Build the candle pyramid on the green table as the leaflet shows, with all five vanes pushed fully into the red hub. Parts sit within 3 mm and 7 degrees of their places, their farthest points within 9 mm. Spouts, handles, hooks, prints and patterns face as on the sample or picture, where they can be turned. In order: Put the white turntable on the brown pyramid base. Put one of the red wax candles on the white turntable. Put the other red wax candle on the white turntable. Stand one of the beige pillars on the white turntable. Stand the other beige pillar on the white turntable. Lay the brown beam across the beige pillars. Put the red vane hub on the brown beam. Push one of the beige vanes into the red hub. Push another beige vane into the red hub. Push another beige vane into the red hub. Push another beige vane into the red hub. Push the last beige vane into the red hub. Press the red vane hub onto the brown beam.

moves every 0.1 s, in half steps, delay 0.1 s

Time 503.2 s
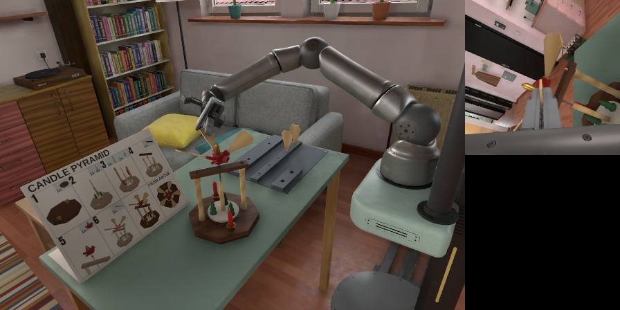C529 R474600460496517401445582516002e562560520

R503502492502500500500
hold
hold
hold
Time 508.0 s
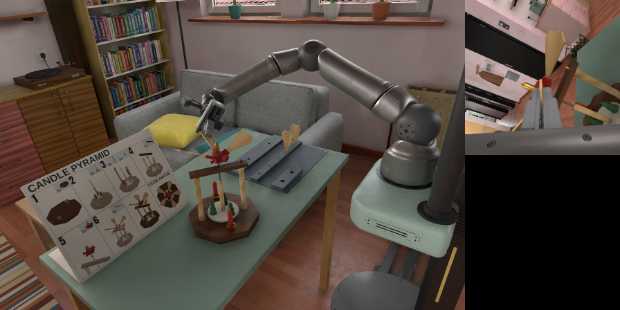C529 R474601460498513401445583512002e561563520

R498502506
hold
R500500502
hold
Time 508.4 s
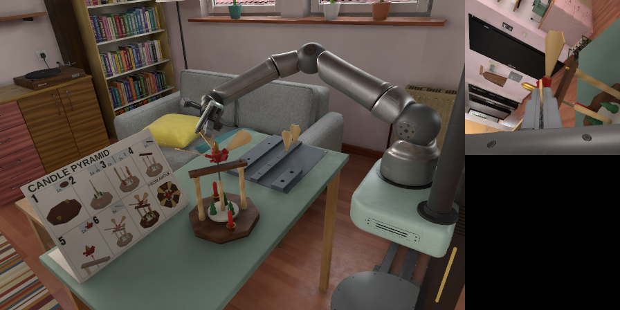C529 R474602461498511401445583510002e560565521

hold
R500500500500500500526
hold
hold
hold
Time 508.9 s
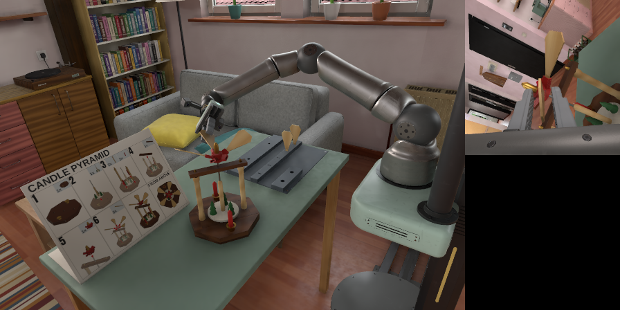C529 R474602461498511401445583510028e561565521

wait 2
R501498510
R502496524
R502496546
R503496560
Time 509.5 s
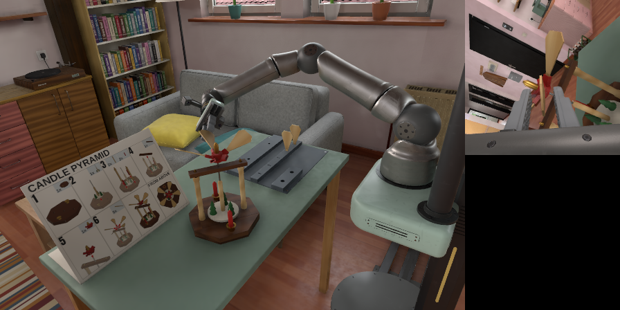C529 R474601465498511401445583510028e561565522

R517504568508506495500
R533514569517514487500
R549524564526522480500
R559536561534528477500
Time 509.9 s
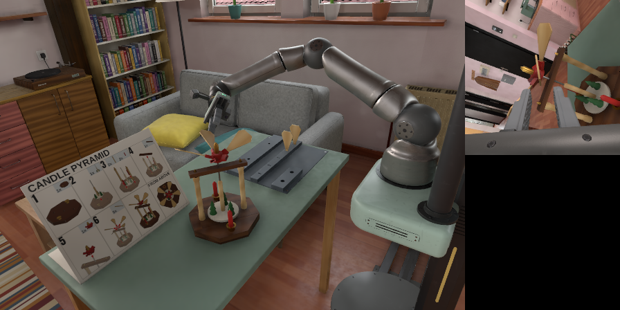C529 R479603479491520402452585522028e567562525

R567538560536530475500
R569540562536530473500
R569540562538530473500
R571538562538530473500
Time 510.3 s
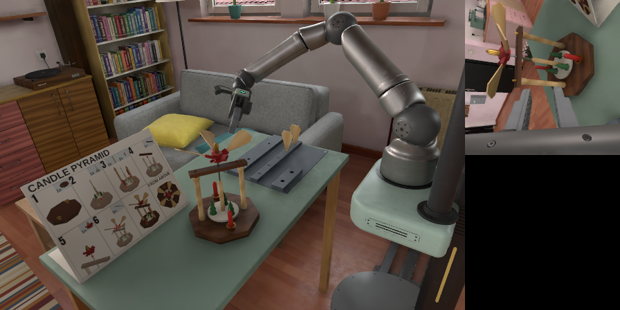C529 R494611493477548415477582553028e583543523

R571538564536530473500
R571538566536530473500
R571536566538530475500
R573534566538528475500
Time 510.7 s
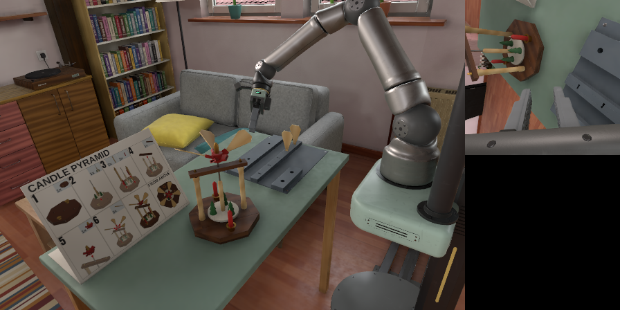C529 R510620507472574439508565575028e594528512

R575536566536528473500
R575536564536530473500
R575534566536530473500
R575532566536530473500
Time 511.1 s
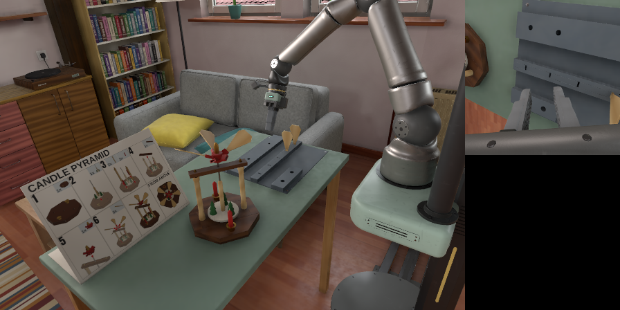C529 R527628522478592468537538585028e598519501

R571530562534528475500
R564524553532524478500
R545518538523518484500
R526510522513510489500
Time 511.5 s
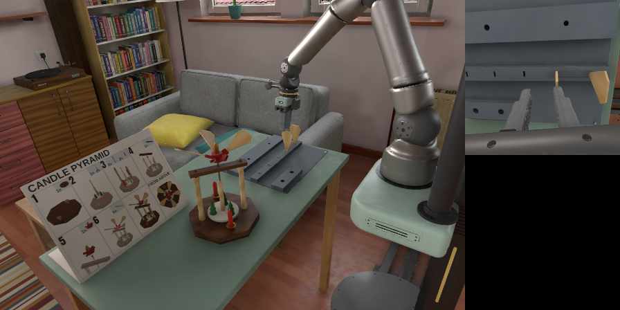C529 R542633534491599495558510581028e598515493

R511506511506504494500
hold
R500500500
hold
R500502500
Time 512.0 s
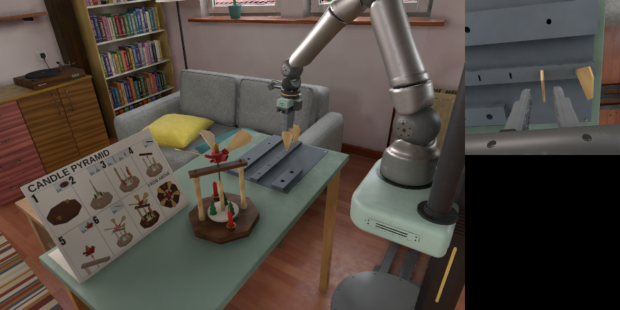C529 R544634536494600499561504579028e596515491

R500518500
R498534500500500498500
R498540500
R498540500
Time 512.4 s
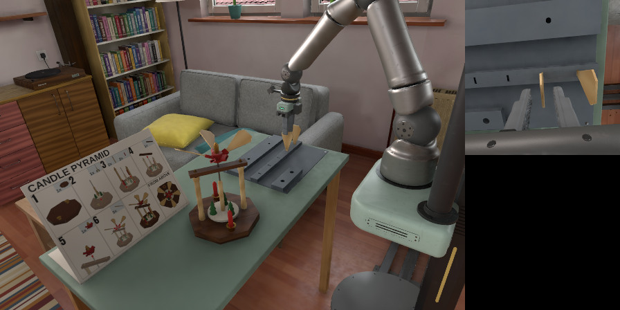C529 R544639536495600499561504579028e595516493

R498530500
R498518500
R500508500
hold
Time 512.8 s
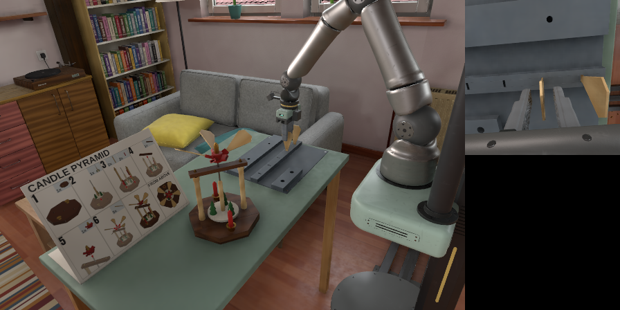C529 R543645536495600499561504579028e592519497

hold
R500500500500500500472
hold
hold
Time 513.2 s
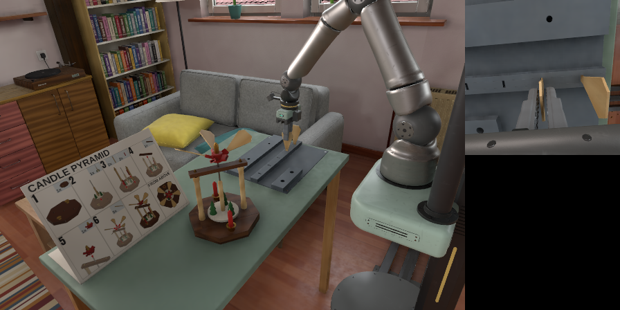C529 R543645536495600499561504579002e592519497

hold
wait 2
R500490500
R502480500
R500466498
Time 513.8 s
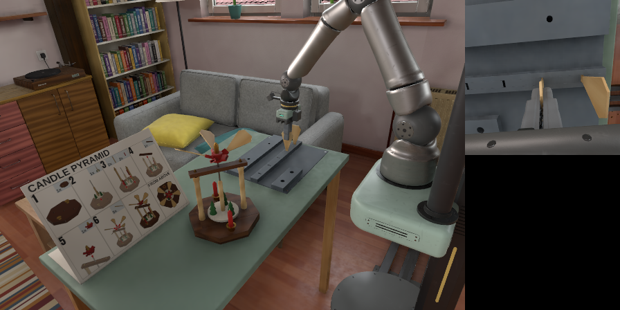C529 R543644536495600499561504579002e592519496

R499454492504496500500
R494452469512486499500
R490458447520474498500
R484464426528466496500
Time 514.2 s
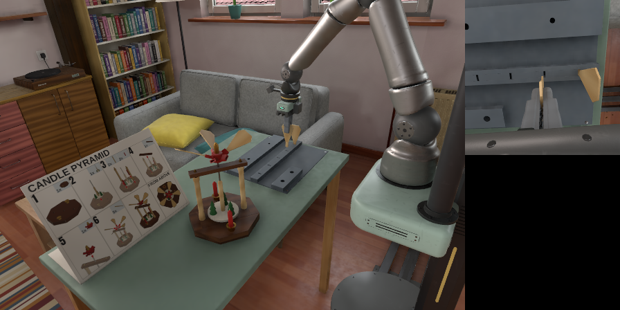C529 R543636534495600503557500582002e596514489

R481466414532460497500
R477466406534456497500
R477466406536456497500
R477466406536456497500
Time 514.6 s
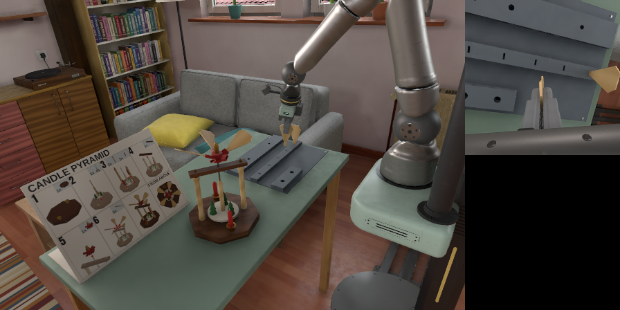C529 R539628515493596525530478593002e601508470

R477466406534456497500
R475466406534458497500
R475466406536458497500
R473466406536456497500
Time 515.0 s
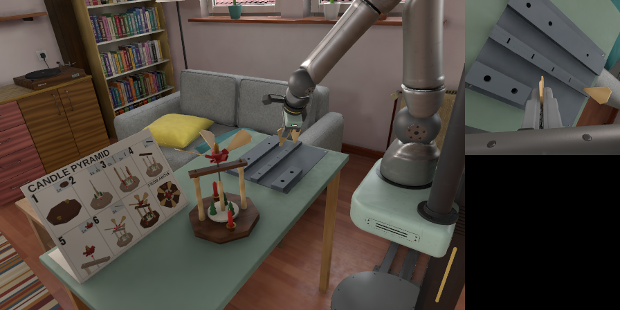C529 R534620494483587547499452588002e608506459

R474464404536456497500
R474464402534458497500
R474466402534456497500
R474466402536456497500
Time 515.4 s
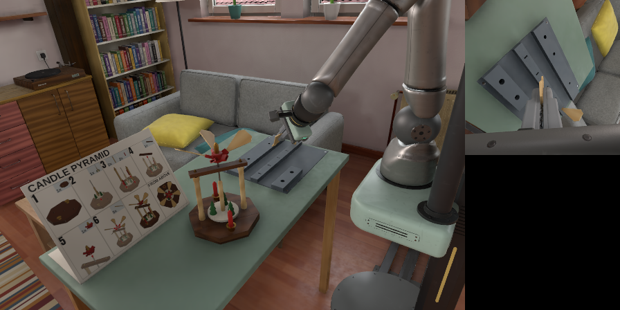C529 R528612473467572561471431566002e609505454

R472464399536458497500
R472464397534456497500
R472464399534456497500
R466468401536456499500
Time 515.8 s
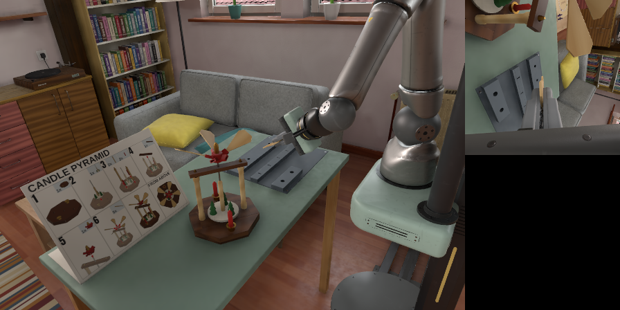C529 R522604450447556564452418532002e604506451

R454476404536458497500
R442486419532460497500
R437496439528464498500
R444504469518476499500
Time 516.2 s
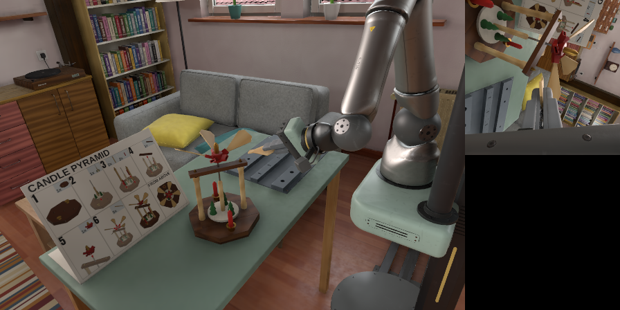C529 R512599430429541557446416493002e592510447

R458510497508490501500
R475508510502496500500
R485506509
R494502506
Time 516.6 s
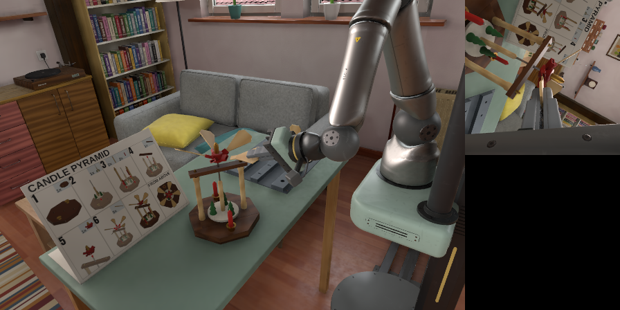C529 R503600427423536552448417480002e585512446

hold
hold
R498500504
R496502506502502500500
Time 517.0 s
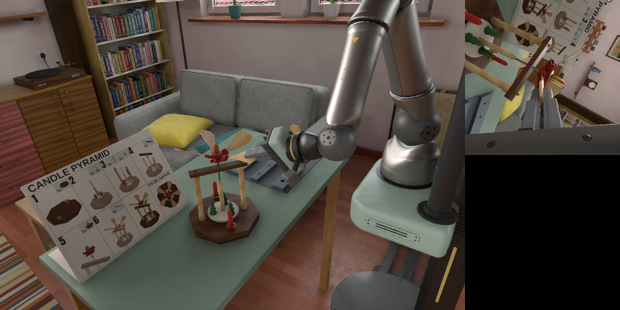C529 R502600427422536552448417480002e584513447

R496502506
R494502504
R492502505
R491502507
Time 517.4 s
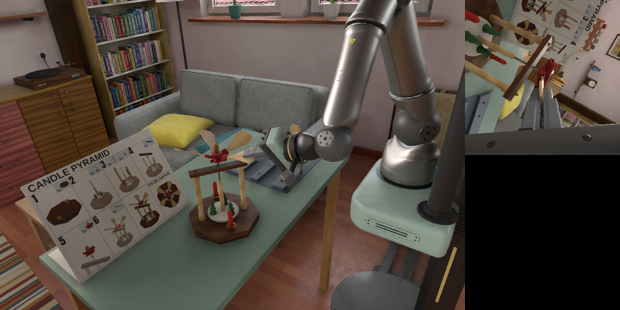C529 R501601429423536553447417479002e583513447

R494500506
R496500504498500498500
hold
hold
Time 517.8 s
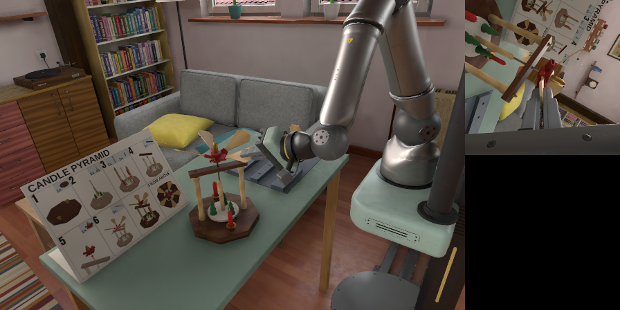C529 R499601430423537552447418480002e583513447

hold
R493496511494500498500
R486492523490500495500
R488494521492500495500
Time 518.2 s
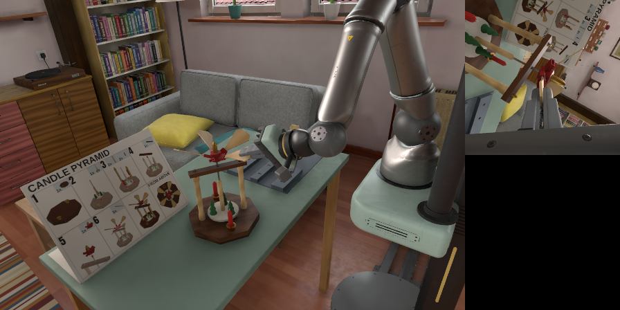C529 R498600431424539551446418482002e584512448

R491500509
R492504505
R487506509
R489506509498500500500
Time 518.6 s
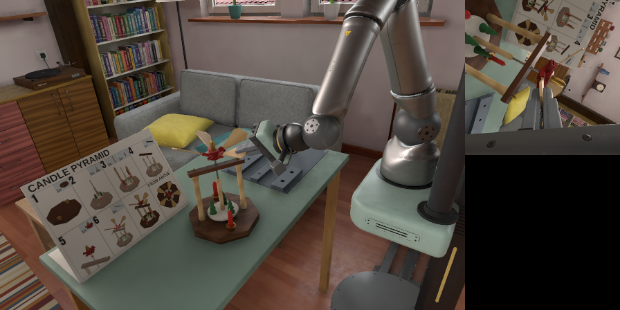C529 R496600434424541550445418484002e586512450

R493504507
R496500504
R498500502
hold
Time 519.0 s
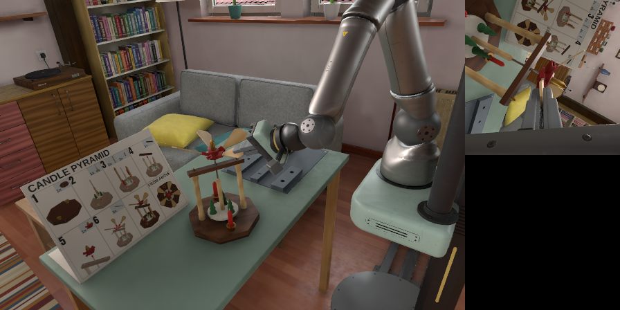C529 R495601435424542550445418485002e585512450

hold
R500500498
R502502496502500500500
R505502492504500502500
R507504491504500502500
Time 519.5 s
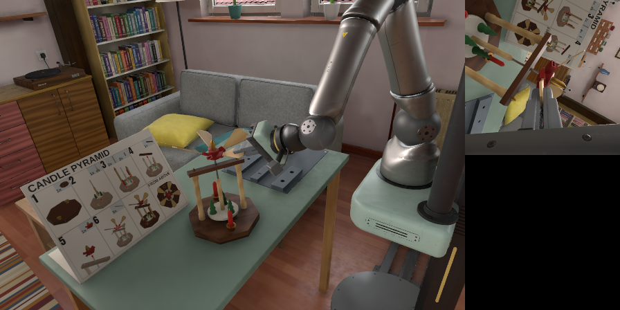C529 R495601434424541551445418484002e585512450

R509504489506500502500
R509504487506500504500
R507504489506500504500
R507504491
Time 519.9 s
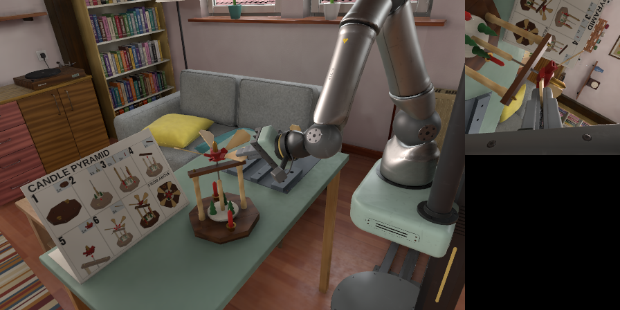C529 R497602432423537552447417481002e582513448

R505502492504500500500
R502502494
hold
hold
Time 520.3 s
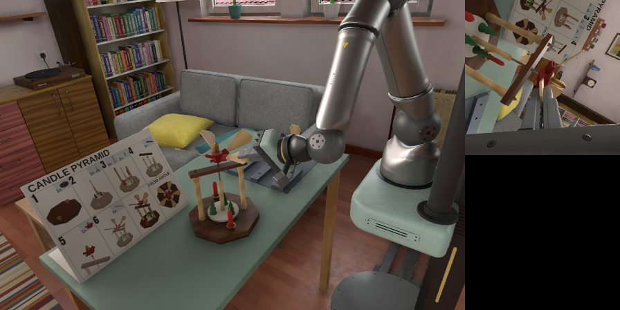C529 R498602430423535553448417479002e580514447

hold
R502500500500500502526
hold
R500500500
hold
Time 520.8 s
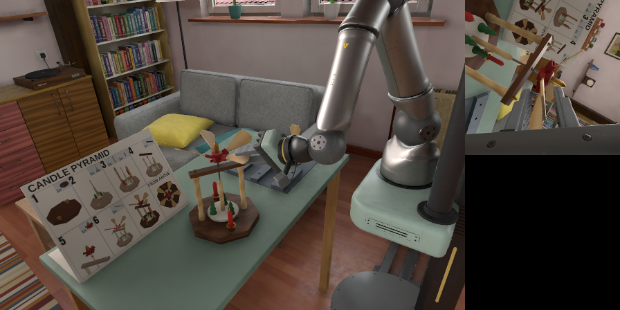C529 R498602430422534553449417479028e580514447

hold
hold
R508496495
R519492487
R534484477
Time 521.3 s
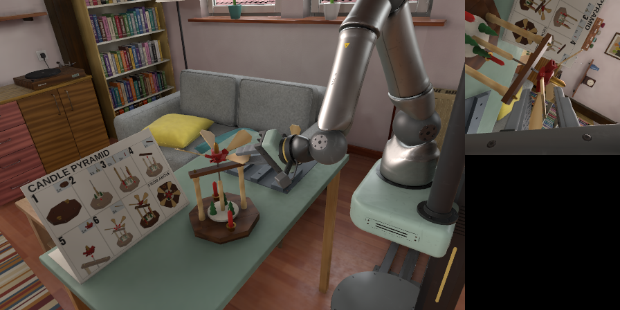C529 R499602430423534553449417479028e581514447

R545474469
R543456469
R532438478
R517418489
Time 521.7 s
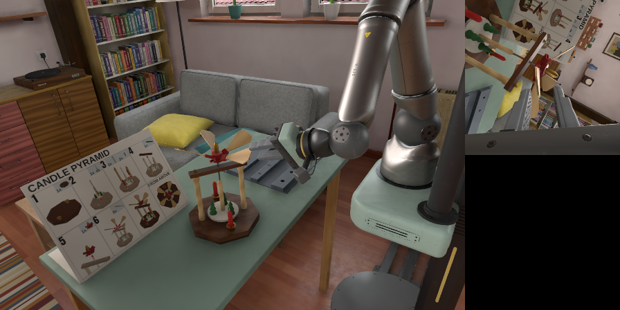C529 R508594424422534553449417479028e588511445

R506404496
R500406500
R500416500
R500440500
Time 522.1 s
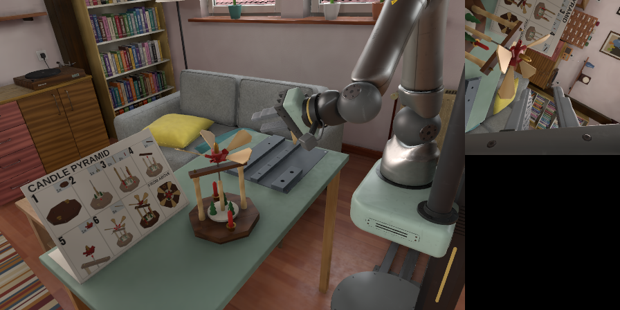C529 R509574423423534553449417479028e605506448

R500464500
R498484500
hold
hold
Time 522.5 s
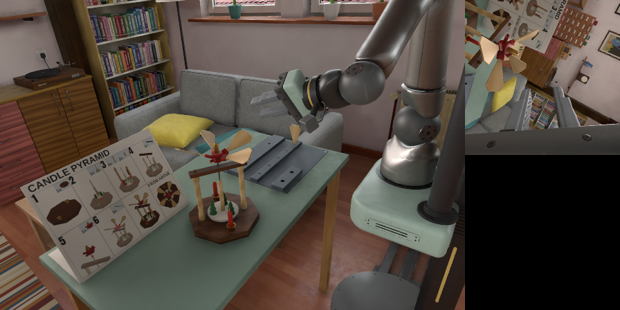C529 R509567423423534553448417479028e611506449

hold
R500502502500500498500
R499506514498504496500
R497514534494510494500
R496526554493516489500
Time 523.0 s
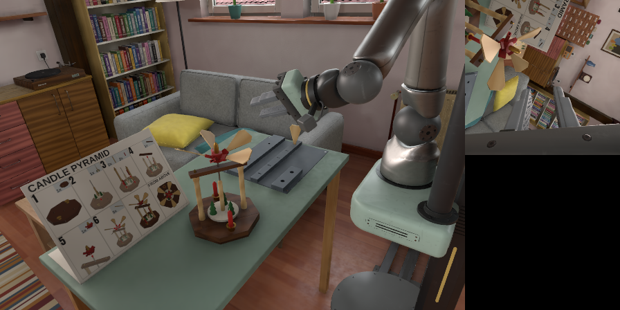C529 R509568425425537554446418481028e611505449

R498538576489522483500
R500548594486528479500
R509554609480536478500
R518560620474542478500
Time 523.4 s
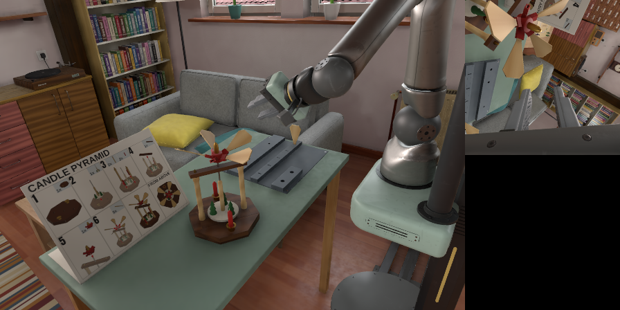C529 R509577443441551563434425500028e610505450

R528564627470544478500
R538564627464548479500
R546564622459552485500
R551560616457554490500
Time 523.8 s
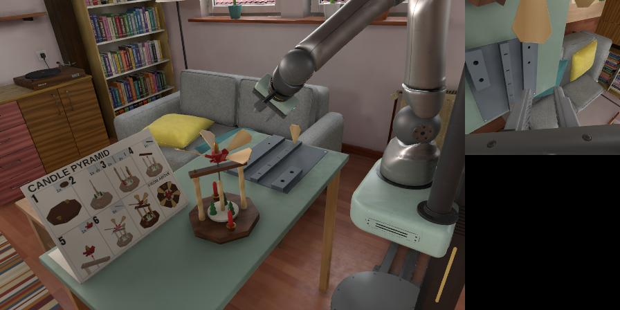C529 R516591471474574562431441542028e609506454

R553554611454556498500
R554546605453558506500
R552536600457558513500
R548528598460560519500
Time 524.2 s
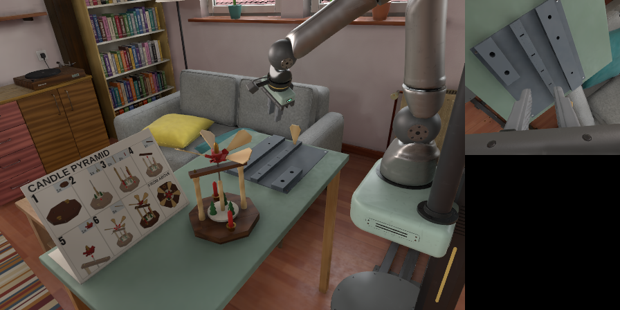C529 R528603495495592538459463583028e609506458

R546522598464560525500
R544512598470558528500
R544504598476556530500
R544498596483554531500
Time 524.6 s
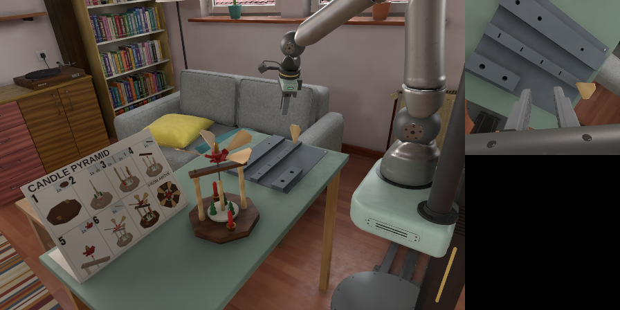C529 R538606517489598517506484599028e610506462

R549494594490552529500
R549492588492546525500
R548492580496540524500
R545492568498534520500
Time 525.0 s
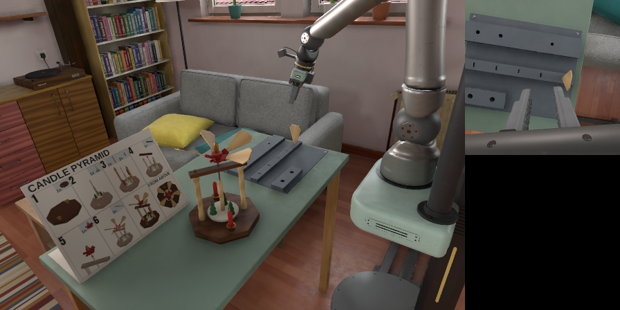C529 R548605537473595515544498590028e613506465

R538492553499528514500
R529494538501520510500
R518496522502512506500
hold
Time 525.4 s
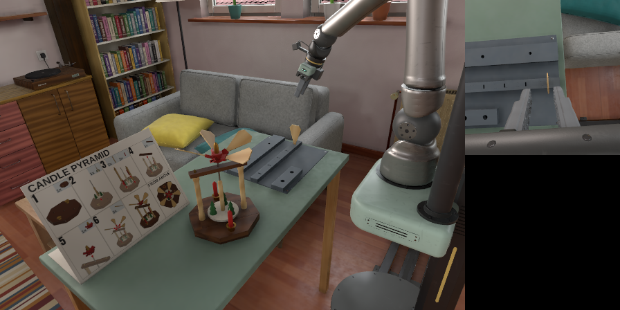C529 R556604547467592521560503580028e614506466

R500500502
hold
hold
R500516498
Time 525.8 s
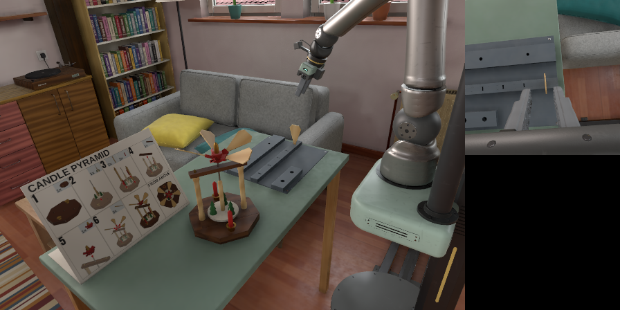C529 R557604548467592521561504579028e614506466

R500538498
R498568500
R498592500
R498600500
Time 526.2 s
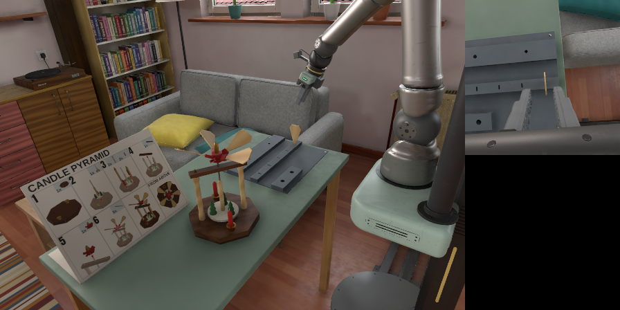C529 R556615548467592521561504579028e611506470

R500592500
R502568500
R502542500
R500518500
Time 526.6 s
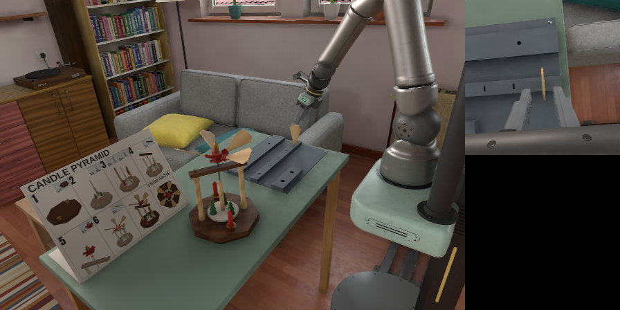C529 R556632548467592521561504579028e604510482

hold
hold
hold
R494516504
R489532507
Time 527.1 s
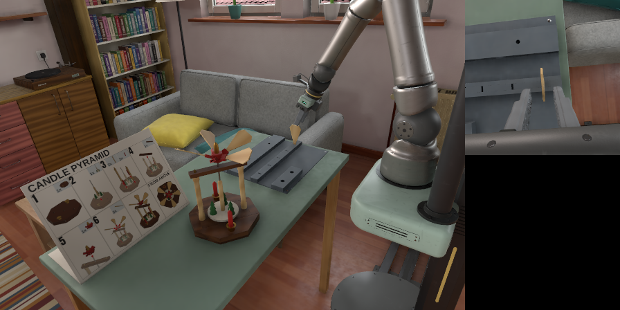C529 R556634548467592521561503579028e603511484

R485542511
R485544511500502502500
R487534507
R494520504
